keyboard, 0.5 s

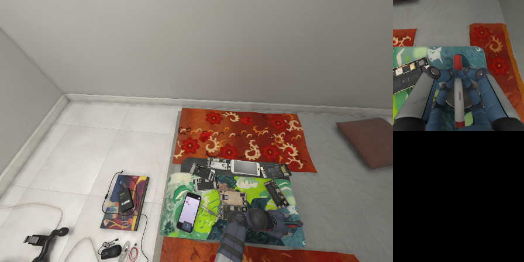R 393 799 17, 72 69 -5, -54 51 -67, 7, tips 0 -10 143, 8 0 143, 4 14 145, -16 -5 146. Base. Head 4 57. Camera 1130, 0 84 54, 100 0 0

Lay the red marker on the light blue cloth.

> a3 r26 w14 i1 q2 x7
